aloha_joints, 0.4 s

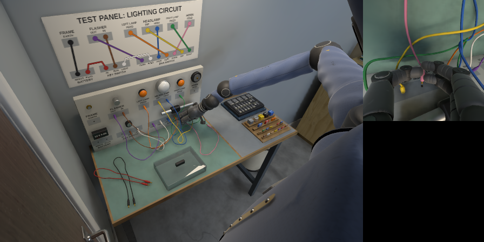R joints 82 61 -115 103 -22 -17 39, 827 -363 49, 54 26 -80, 5 94 34, 0, tips 0 -12 159, 15 4 161, -15 10 160. Torso joints 868. Base. Camera 110 247 912, 57 -47 -68, -62 -79 3
[1.432, 1.071, -2.004, 1.799, -0.381, -0.297, 0.679, 0.00, 0.000, -0.012, 0.159, 0.015, 0.004, 0.161, -0.015, 0.010, 0.160, 0.868, 0.000, 0.000, 0.000]

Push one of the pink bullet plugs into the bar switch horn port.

[1.396, 1.084, -2.005, 1.819, -0.276, -0.355, 0.609, 0.00, 0.000, 0.010, 0.143, 0.015, -0.015, 0.148, -0.015, -0.008, 0.149, 0.868, 0.000, 0.000, 0.000]
